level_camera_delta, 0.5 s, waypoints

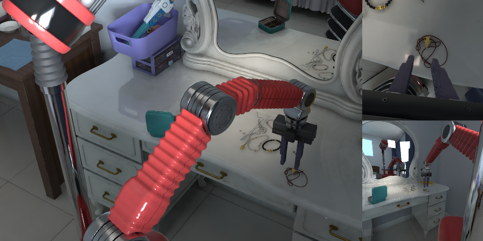R 315 1189 1273, -1 100 0, 86 0 -50, 36. Camera 2037, -2 62 79, 100 4 0

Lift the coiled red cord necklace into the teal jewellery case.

R494554509500500500500
